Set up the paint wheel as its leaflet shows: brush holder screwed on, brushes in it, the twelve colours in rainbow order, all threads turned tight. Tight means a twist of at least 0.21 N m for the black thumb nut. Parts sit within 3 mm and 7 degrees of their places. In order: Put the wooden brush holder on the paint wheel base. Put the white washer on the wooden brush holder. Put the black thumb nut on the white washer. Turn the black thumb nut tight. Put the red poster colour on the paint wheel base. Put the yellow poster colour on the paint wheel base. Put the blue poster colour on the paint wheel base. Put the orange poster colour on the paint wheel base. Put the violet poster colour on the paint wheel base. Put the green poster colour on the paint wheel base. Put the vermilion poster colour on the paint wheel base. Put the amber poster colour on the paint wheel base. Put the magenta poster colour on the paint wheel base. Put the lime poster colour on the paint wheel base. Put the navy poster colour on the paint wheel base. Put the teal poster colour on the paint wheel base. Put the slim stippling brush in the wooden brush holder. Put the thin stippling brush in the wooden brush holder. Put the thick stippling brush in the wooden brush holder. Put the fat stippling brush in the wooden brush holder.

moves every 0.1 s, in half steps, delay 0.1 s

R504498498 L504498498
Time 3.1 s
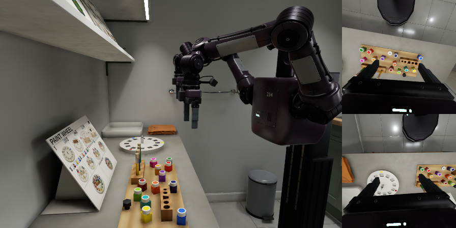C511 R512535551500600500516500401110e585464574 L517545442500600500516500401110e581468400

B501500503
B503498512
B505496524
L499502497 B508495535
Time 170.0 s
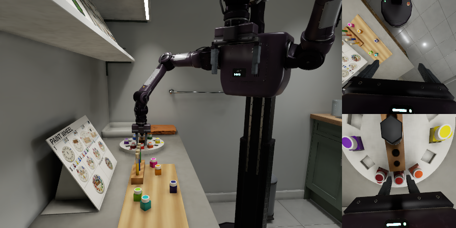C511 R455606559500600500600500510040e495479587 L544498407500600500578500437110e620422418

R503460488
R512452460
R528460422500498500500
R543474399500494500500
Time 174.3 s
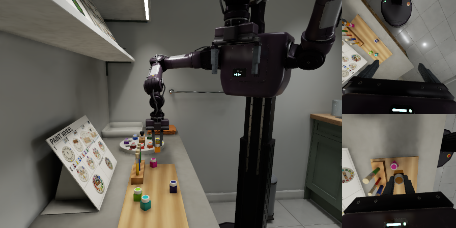C511 R482585506500600499600500506025e486482575 L544498407500600500578500437110e620422418

R492500617500524500500
R492500617500524500500
R491500619500526500500e575478576
R492500617500526500500
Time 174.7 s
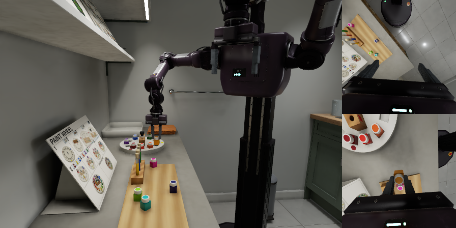C511 R480585532500600500599500488025e502476594 L544498407500600500578500437110e620422418

R492502617500524500500
R492508617502524501500
R490518613502524501500
R491534600500520500500e527496513
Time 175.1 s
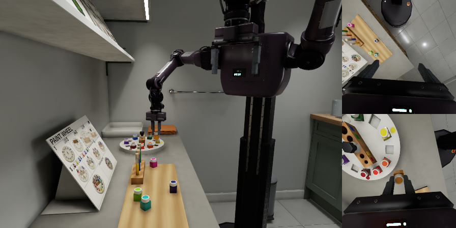C511 R477587558500600500595500469025e516470603 L544498407500600500578500437110e620423418

R495548576500514500500e507508504
R497552548501510503500
R500546522501504503500
R502532508
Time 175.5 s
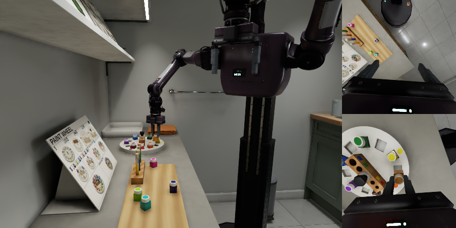C511 R476598573500600500591500459025e515472603 L544498407500600500578500437110e620423418

hold
hold
hold
R504498501
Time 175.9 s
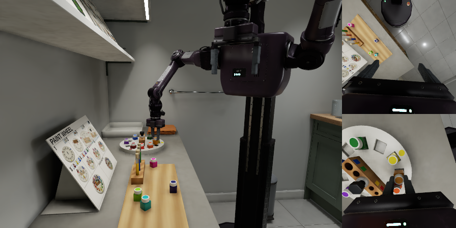C511 R476601573500600500591501460025e514473602 L544499407500600500578500437110e620423418

hold
hold
R503500499
hold
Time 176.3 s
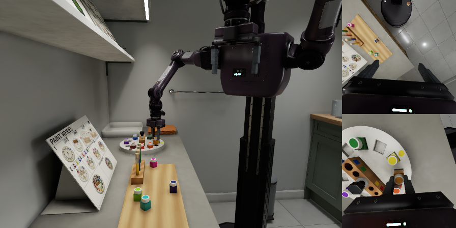C511 R476601573500600500591500460025e514473602 L544498407500600500578500437110e620423418

hold
hold
R503498499498500499500
R503500499498498499500
R503504499
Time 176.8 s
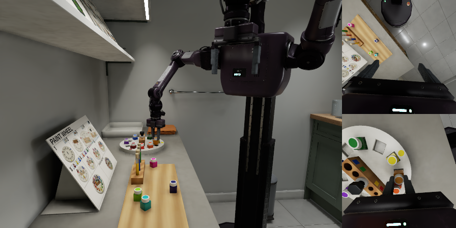C511 R476601573500600500592500460025e514473602 L544498407500600500578500437110e620423418

R503508499
R503508499
R502508501
R502508501
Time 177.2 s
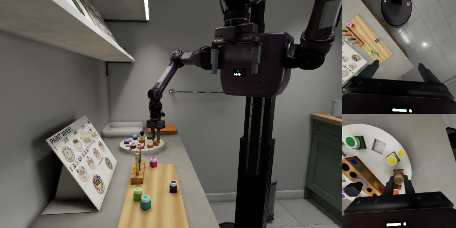C511 R476603573500600500592500460025e512474601 L544498407500600500578500437110e620423418

R504508501
R503510499
R503508499
R503504499
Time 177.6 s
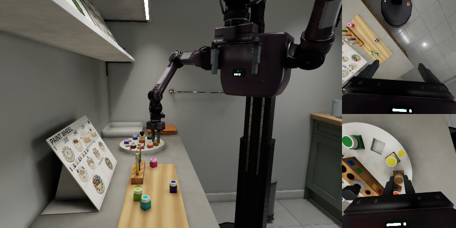C511 R476606573500600500592500460025e510474600 L544498407500600500578500437110e620423418

hold
hold
R502500501500500500515
hold
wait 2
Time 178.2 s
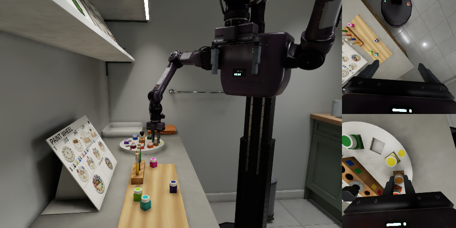C511 R476606573500600500592500460025e510474600 L544498407500600500578500437110e620423418

hold
hold
R504488501
R504464498
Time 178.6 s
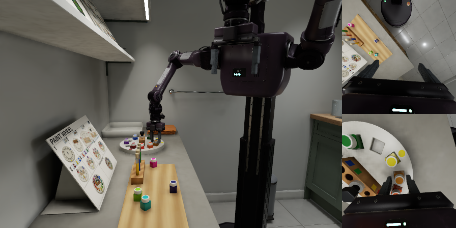C511 R476606573500600500592500460040e511474600 L544498407500600500578500437110e620423418

R505450482500502500500
R505450446500506500500e510502507
R505464412500512500500e484518492
R503484394500516500500
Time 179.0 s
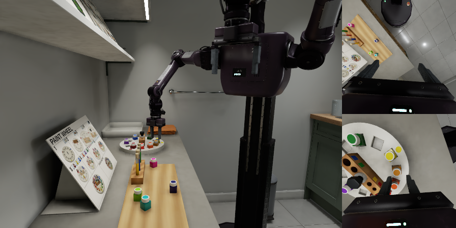C511 R476596565500600500590500457040e513474602 L545498407500600500578500437110e620422418

R504500390500518500500
R504504390500520500500
R507506392501520498500
R508506390500520500500
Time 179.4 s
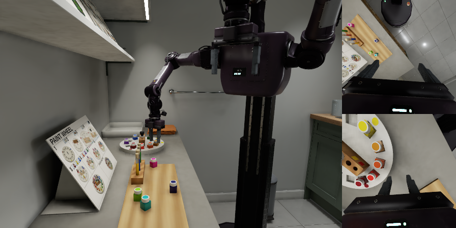C511 R476596540500600500583500445040e498478590 L544499407500600500578500437110e620422418

R508506390500520500500
R507506392500520500500
R505508398500518500500
R504508411500516500500
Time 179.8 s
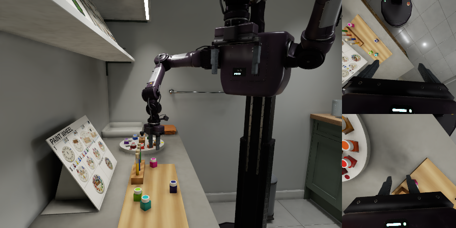C511 R477598516500600500574500433040e484482571 L544498407500600500578500437110e620422418

R504510433499512502500
R504516457497506501500
R504516479498502499500
hold
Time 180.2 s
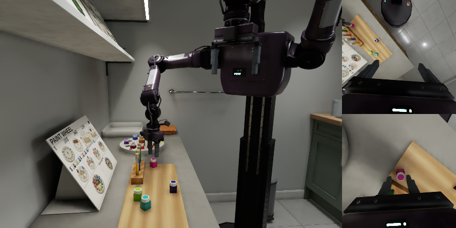C511 R478602503500600500569500427040e480485561 L544499407500600500578500437110e620422418

R503500499
R503498499
hold
hold
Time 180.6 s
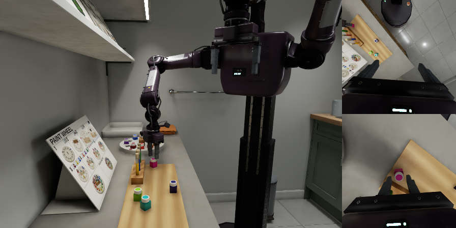C511 R478602502501600500569500427040e480485560 L544498407500600500578500437110e620422418

hold
R502498501
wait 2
R502508501
R502518501501502503500
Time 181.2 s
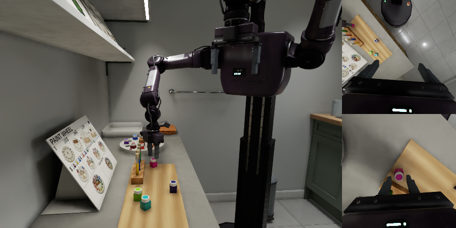C511 R478603502500600500569499427040e480485560 L544498407500600500578500437110e620422418

R503520502
R504516501
R503508499
hold
